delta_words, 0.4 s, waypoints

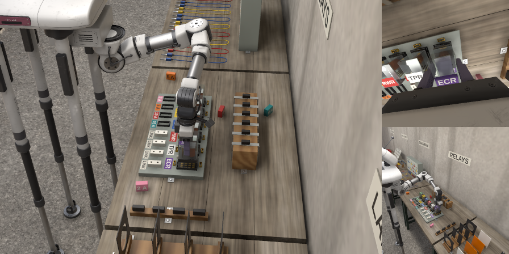R -24 1200 1360, 0 100 0, -9 0 -100, 50. Base. Camera 1312, -1 63 78, 100 1 0

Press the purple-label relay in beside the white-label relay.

R left 3 down 14 away 3 tipaway 0 close 10 B500500500
